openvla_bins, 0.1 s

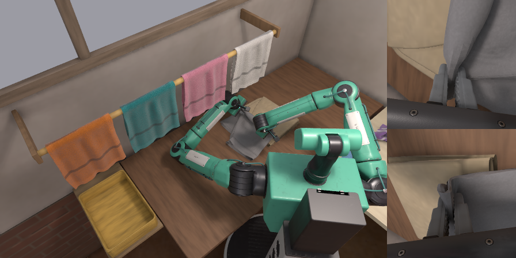R 417 13 1512, 44 21 88, -61 78 12, 8. L 291 -102 1617, 51 26 82, -60 79 12, 10. Base. Camera 1258, -4 -65 -76

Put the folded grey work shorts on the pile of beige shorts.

131 126 130 128 128 128 12 130 125 130 128 128 128 12 128 128 128
